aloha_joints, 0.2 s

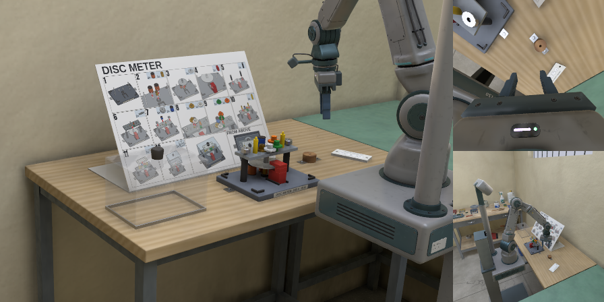R joints -32 17 -44 126 8 45 -68, 419 -67 160, -7 -8 -99, 76 -65 0, 48. Torso joints 557. Base. Camera -815 1323 631, 73 -61 -31, -63 -78 5
[-0.554, 0.288, -0.772, 2.205, 0.147, 0.786, -1.179, 0.44, 0.557, 0.000, 0.000, 0.000]

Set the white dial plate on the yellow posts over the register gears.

[-0.381, 0.361, -0.772, 2.171, 0.262, 0.761, -1.269, 0.64, 0.557, 0.000, 0.000, 0.000]
